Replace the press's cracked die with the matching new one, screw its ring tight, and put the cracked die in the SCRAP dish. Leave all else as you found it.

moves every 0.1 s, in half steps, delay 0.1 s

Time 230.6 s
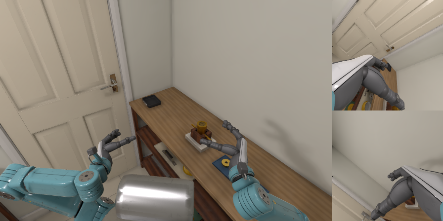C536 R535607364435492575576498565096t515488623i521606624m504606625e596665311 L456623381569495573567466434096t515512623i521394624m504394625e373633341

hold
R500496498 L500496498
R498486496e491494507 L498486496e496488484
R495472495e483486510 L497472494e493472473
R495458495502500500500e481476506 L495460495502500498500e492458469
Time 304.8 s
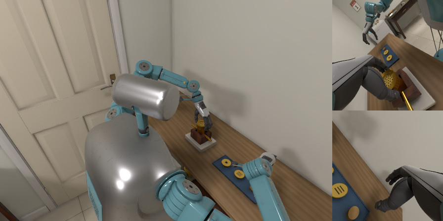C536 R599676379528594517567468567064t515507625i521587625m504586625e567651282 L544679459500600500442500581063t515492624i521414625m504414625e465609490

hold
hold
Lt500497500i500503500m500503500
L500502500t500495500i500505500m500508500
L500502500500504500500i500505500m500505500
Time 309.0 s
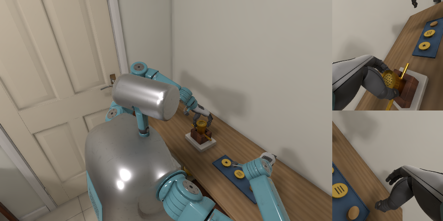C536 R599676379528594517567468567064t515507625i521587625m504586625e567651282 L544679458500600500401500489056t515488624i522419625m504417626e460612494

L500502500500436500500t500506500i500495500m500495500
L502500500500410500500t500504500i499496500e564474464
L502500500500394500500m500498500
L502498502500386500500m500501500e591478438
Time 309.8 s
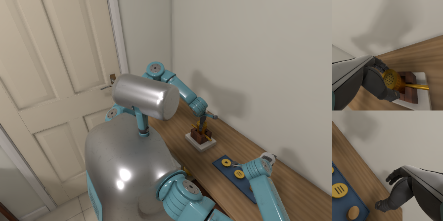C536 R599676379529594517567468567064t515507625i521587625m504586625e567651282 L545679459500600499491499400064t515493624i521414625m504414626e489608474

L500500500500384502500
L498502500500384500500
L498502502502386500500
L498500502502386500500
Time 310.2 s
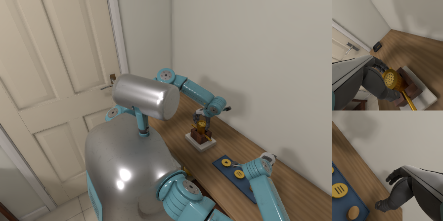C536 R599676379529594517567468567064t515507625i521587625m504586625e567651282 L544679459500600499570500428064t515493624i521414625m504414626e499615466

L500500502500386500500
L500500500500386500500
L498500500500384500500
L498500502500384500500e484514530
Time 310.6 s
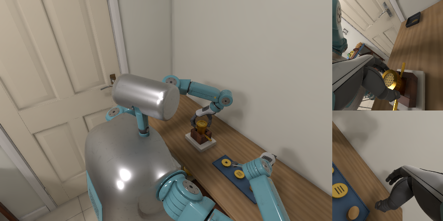C536 R599676379529594517567468567064t515507625i521587625m504586625e567651282 L544679459500600500600500505064t515493624i521414625m504414626e501622466

L498500502500386500500
L498500500500386500500
L498500498500384500500
L498498498500384500500e420474569
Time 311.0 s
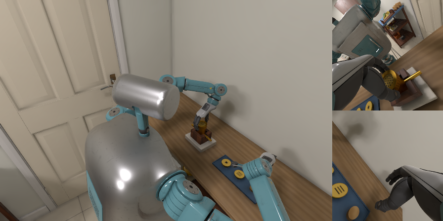C536 R599676379528594517567468567064t515507625i521587625m504586625e567651282 L544679459500600500562500579064t515493624i521414625m504414626e491622478

L498498498500384500500
L500500498500384498500
L500500498500388498500
L500498498500406498500
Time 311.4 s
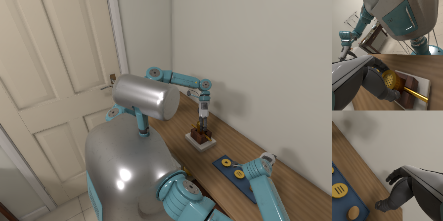C536 R599676379528594517567468567064t515507625i521587625m504586625e567651282 L544679459500600501481499598064t515493624i521414625m504414626e472614490

L500498498500430498500
L500500498498462498500
hold
L498500500500498500500
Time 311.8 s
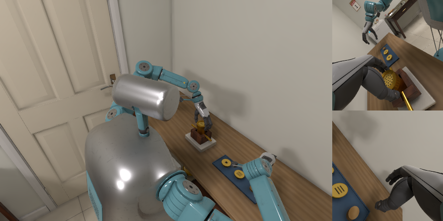C536 R599676379528594517567468567064t515507625i521587625m504586625e567651282 L544679459500600500441500581064t515493624i521414625m504414626e465610491

hold
hold
L500502500t500498500i500502500m500503500
L500502500500502500500t500492500i500505500m500505500
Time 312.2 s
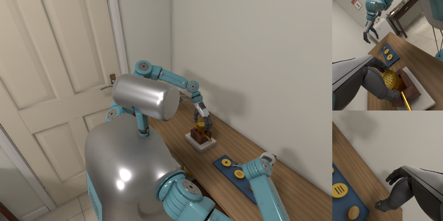C536 R599676379529594517567468567064t515507625i521587625m504586625e567651282 L544679459500600500441500581064t515493624i521414625m504414626e465610491

L500502500500504500500t500490500m500505500
L500500500500510500500t500496500i500505500m500506500
L500500500500534500500t500502500i500505500m500500499
L500500502500564500500t500490499i500507500m500504499
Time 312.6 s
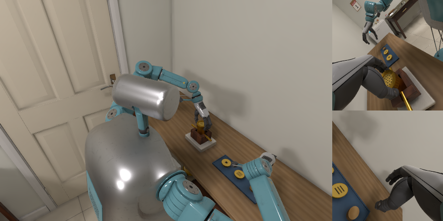C536 R599676379529594517567468567064t515507625i521587625m504586625e567651282 L544679459500600500447500585055t516488625i521419626m504418626e467612491

L501502504502590500500t501476496i499514498m500508498
L500502502502606500500t502465492i499520496m500511498
L500502500500614500500t501468492m501511498
L502500500500616502500t501466491i500522495m501513497
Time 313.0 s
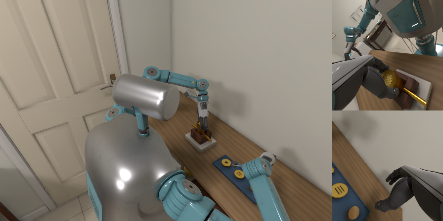C536 R599676379529594517567468567064t515507625i521587625m504586625e567651282 L543679459501600500512500599051t516486624i521420625m503419625e483620485

L502500500502616502500
L502502498502616500500t500468492i499520496m501512498
L502500498500618500500t500470493i499518497m501511498
L502500498500618502500t500473494i499516497m501509498e541488440
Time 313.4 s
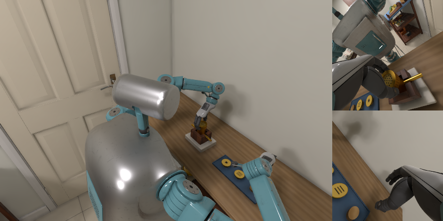C536 R599676379529594517567468567064t515507625i521587625m504586625e567651282 L544679460501600500583500556051t516486625i522422625m504420625e499624471

L501502496502616500500t499475495i499514498m500508498
L499502496502616500500t499477496i499512498m500507499
L499500496502618500500t498478496i499511498m500506499
L499500496502618500500t497478496e484456502
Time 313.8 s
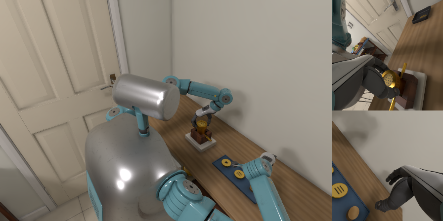C536 R599676379528594517567468567064t515507625i521587625m504586625e567651282 L545679460500600499597500475051t518487625i522422625m504421625e501619465

L499502496500618500500
L498500496500618500500t497475495i499514498m500507499
L498500496500616500500t497472495i499516498m500508499
L496500497500616500500t497471494i499517497
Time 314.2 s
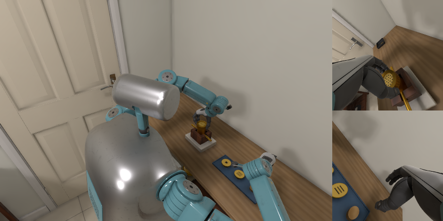C536 R599676379528594517567468567064t515507625i521587625m504586625e567651282 L545679460500600500544500410051t518487624i522421625m504420625e494611470

L495500495500618500500m501509498e438474550
L494502497500618498500t496473494
L494502497500616498500
L494502497500616500500e411504564
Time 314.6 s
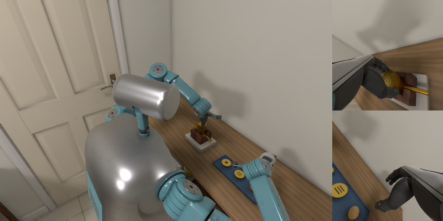C536 R599676379528594517567468567064t515507625i521587625m504586625e567651282 L545679459500600500461500408051t516486624i522421625m505419626e480608482

L494502499498618500500
L494502499498614500500
L494502499500596498500e428524539
L496502499500574498500t500474495i499516498
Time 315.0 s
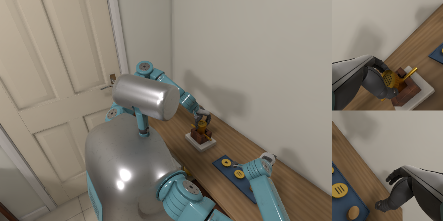C536 R599676379528594517567468567064t515507625i521587625m504586625e567651282 L545679459500600501406500466051t514486624i522421625m505419625e463612493

L498502500498542500500
L498502500
Lt501475495
hold
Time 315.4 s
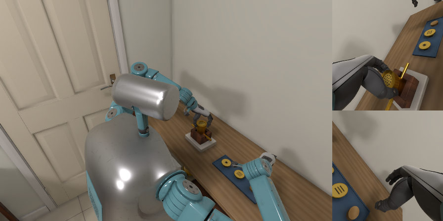C536 R599676379528594517567468567064t515507625i521587625m504586625e567651282 L544679459500600500400500491051t514486624i522421625m505419626e460613494

hold
Lt501484498i499510499m500507499
L498500500t500496500i500502500m500502500
L498500500500498500500t500501500i500499500m500499500
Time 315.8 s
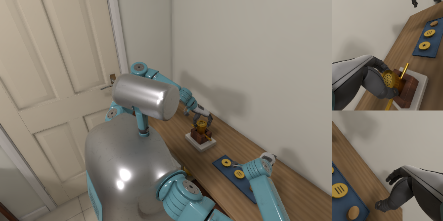C536 R599676379528594517567468567064t515507625i521587625m504586625e567651282 L544679458500600500400500491052t515487624i522420626m504418626e460613494

L498500500500492500500t499501500i500499500m500498500
L500502500500466500500t499502500i500498500m500498500
L502500500500436502500i500498500m500498500e540478479
L502500500500410502500t500506500i499495500m500495500
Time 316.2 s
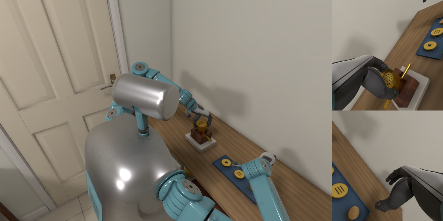C536 R599676379529594517567468567064t515507625i521587625m504586625e567651282 L544680459500600500406500466058t514489624i523416626m505415626e464611492

L502500500500394500500t501504500
L502498502500386498500m500498500e589478438
L502498502500384500500i499500500m500502500
L502498502502384500500i500501500
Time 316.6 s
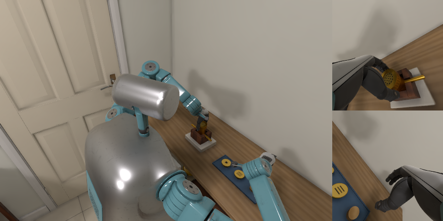C536 R599676379528594517567468567064t515507625i521587625m504586625e567651282 L545680459500600499460499408065t515492625i521413626m504412626e481607480

L500500500502384500500
L500502500500384500500
L500500500500384500500e556524451
L500500500500384500500
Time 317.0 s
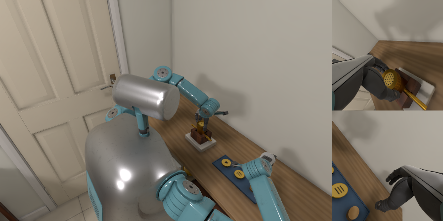C536 R599676379529594517567468567064t515507625i521587625m504586625e567651282 L545680459500600500533500406064t515493624i521414626m504414626e492610472

L498500500500386500500
L498502502500386500500
L498500502500386500500
L498500502500386500500
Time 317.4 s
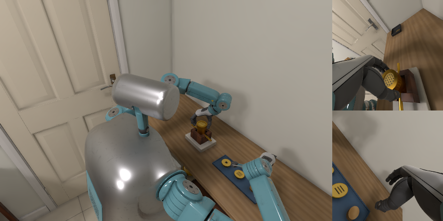C536 R599676379528594517567468567064t515507625i521587625m504586625e567651282 L544680459500600500593500463064t515493624i521414626m504414626e500617465

L498500502500384500500
L498500502500384500500
L498500500500386500500e465500545
L498500500500386500500
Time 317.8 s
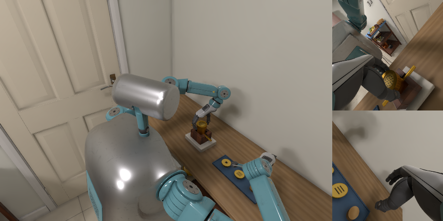C536 R599676379528594517567468567064t515507625i521587625m504586625e567651282 L544680459500600500583500555064t515493624i521414626m505414626e498623471

L500500500500384500500
L500500500500384500500
L498500498500384500500
L498498496500386500500
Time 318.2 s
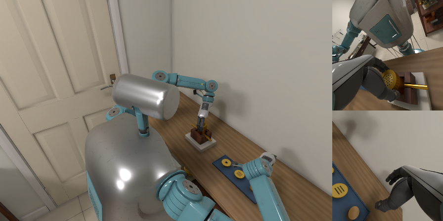C536 R599676379528594517567468567064t515507625i521587625m504586625e567651282 L544680459500600501513499599064t515493624i521414626m504414626e482619485

Re500502500 L498498496500388498500e406456540
L500500498500406498500
L500500498498430498500
L500500500500462498500
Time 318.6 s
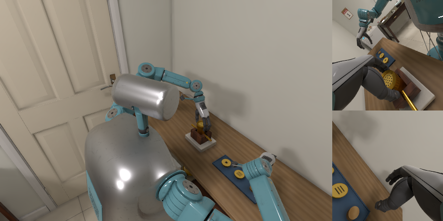C536 R599676379529594517567468567064t515507625i521587625m504586625e567651282 L544679459499600500451499587064t515493624i521414626m505414626e469613491

L498500500500486498500
hold
hold
Lt500498500i500502500m500503500
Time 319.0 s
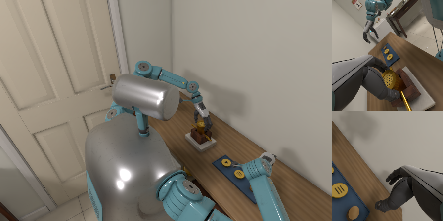C536 R599676379528594517567468567064t515507625i521587625m504586625e567651282 L544679459500600500441500581064t515493624i521414626m505414626e465610491

L502502500t500492500i500508500m500509500
L502502502500504500500t500489500i500511500m500512500
L500500500500510500500t500490500i500510500m500502500
L498500502500536500500t500493500i499503500m500502499
L498500502502566502500t501481497i499510498m500506497
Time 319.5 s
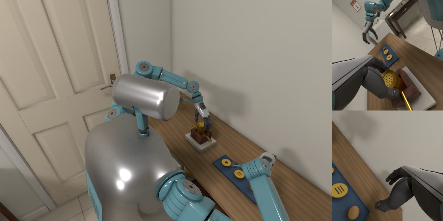C536 R599676379529594517567468567064t515507625i521587625m504586625e567651282 L544680459500600500447500585054t515488625i522420626m504419626e467612491

L500502502502594502500t502469493i499518496m500512496
L500502502500612500500i499520496
L500500502498620500500t501467492i499522496m500515497
L502500500500622500500e598520427
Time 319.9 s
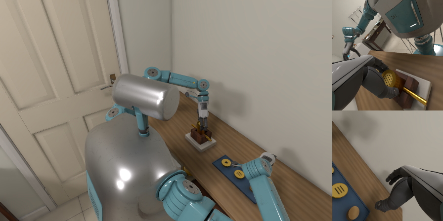C536 R599676379529594517567468567064t515507625i521587625m504586625e567651282 L544680460500600500515500599051t516486625i521420625m504419625e485621484

L502500500502622500500
L502500500502622500500t501467491m501514497
L502500498500620502500
L502500498500620502500
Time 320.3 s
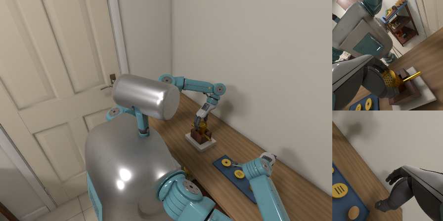C536 R599676379529594517567468567064t515507625i521587625m504586625e567651282 L544680460501600500587500550051t516487625i521421625m503420625e500623469

L502500498502622500500
L501500496502622500500e502464482
L501500496502622500500t499466491
L499500496500622500500
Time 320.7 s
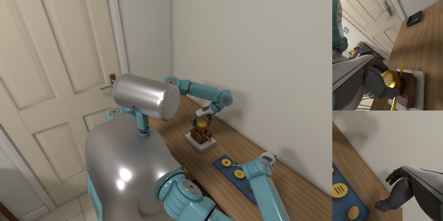C536 R599676379528594517567468567064t515507625i521587625m504586625e567651282 L545680460500600500597500475051t517487624i521422625m503421625e501620465

L499500496500624500500
L499500496500624500500t497466492e456456532
L498500496500622498500
L496500497500618498500
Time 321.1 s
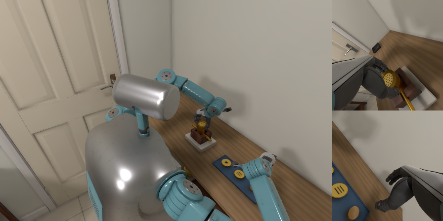C536 R599676379528594517567468567064t515507625i521587625m504586625e567651282 L545680460500600500531500405051t517487624i521422625m504421625e492610471

L496500497500606500500
L496500497500590500500
L496500497500574500500t496466491m502513497
L496500499500562500500e454496532
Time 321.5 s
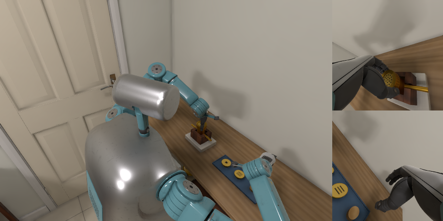C536 R599676379528594517567468567064t515507625i521587625m504586625e567651282 L545680459500600501460500408051t517487624i521421625m503421625e481608481

L496500499498550500500
L496500497498540500500t494466491
L496500497498534498500
L498500496500528498500t492467491
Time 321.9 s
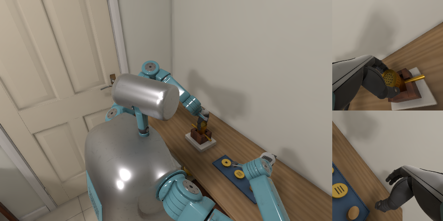C536 R599676379528594517567468567064t515507625i521587625m504586625e567651282 L545680459499600501433500425051t519486624i520420625m504421625e474608486

hold
L499500496498508500500t491467491i501523495m502512497
L499500496498506500500
Lt490467491
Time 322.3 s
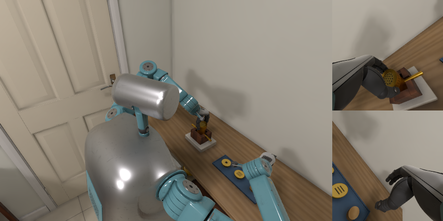C536 R599676379528594517567468567064t515507625i521587625m504586625e567651282 L545680459500600501428500431051t519486624i520420625m503421625e473608487

Lt493475495i501517497m501509498
L499498496t497491499i500506499m501503499
Lt500501500i499500500m500499500
Lt500501500i499499500
Lt500502500i500499500m500499500
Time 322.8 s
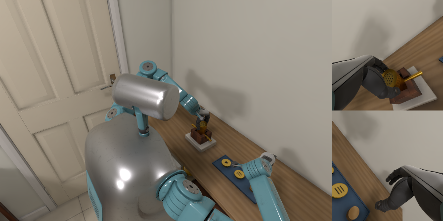C536 R599676379528594517567468567064t515507625i521587625m504586625e567651282 L545680459500600500427500432055t520488624i520418625m503419625e473608487

L500498498t500502500i500498500m500498500
L500494498t499507500i500495500m501495500
L500476498t498510500i500489500m501489500
L498456502t497513500i501486500m501485500
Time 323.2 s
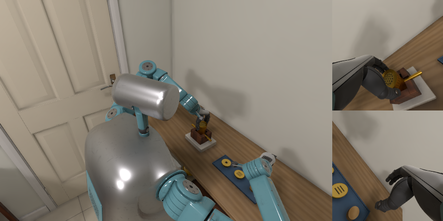C536 R599676379528594517567468567064t515507625i521587625m504586625e567651282 L545678459500600500426500433066t519494624i520412626m504413626e472607487

L487440512503496494500t497512500i501489500m500487500
L473436524506492483500m500493500
L447448547514486466500t498503500i500499500e414486525
L426462566521480455500t499500500e395504533
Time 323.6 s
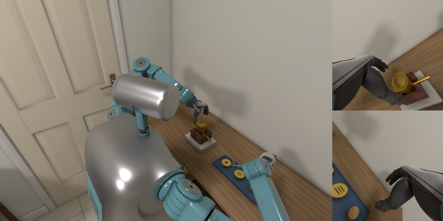C536 R599676379528594517567468567064t515507625i521587625m504586625e567651282 L539665465513599506431513429090t516506624i521401625m504401626e460603489

L418468571516478466500i500501500e391516532
L422470572508476485500e400520523
L430472569504478498500e411520513
L439474562502480502500e425528512
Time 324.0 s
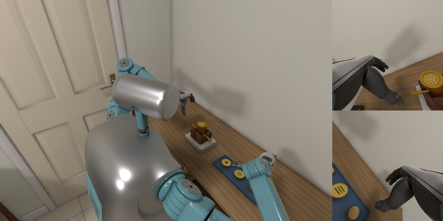C536 R599676379528594517567468567064t515507625i521587625m504586625e567651282 L523659480527595517447530421089t515505624i521402625m504401626e438607495

L452480548502484502500e447532509
L468488534502490504500e467526506
L484494516500494502500
L495498505
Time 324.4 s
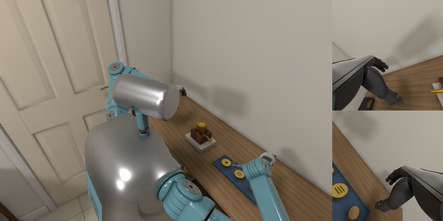C536 R599676379528594517567468567064t515507625i521587625m504586625e567651282 L516655488525595520453530417089t515505624i521402625m504401626e429613496

hold
hold
hold
hold
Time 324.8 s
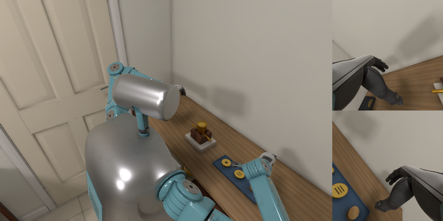C536 R599676379528594517567468567064t515507625i521587625m504586625e567651282 L515655488525595520454530416089t515505624i521402625m504401626e429613496

hold
hold
hold
hold
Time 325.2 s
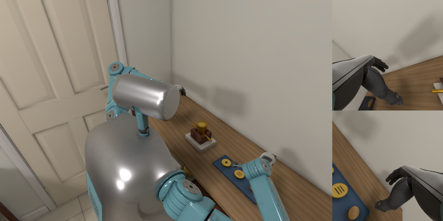C536 R599676379528594517567468567064t515507625i521587625m504586625e567651282 L515655488525595520454530416089t515505624i521402625m504401626e429613496

hold
hold
hold
hold
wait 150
done
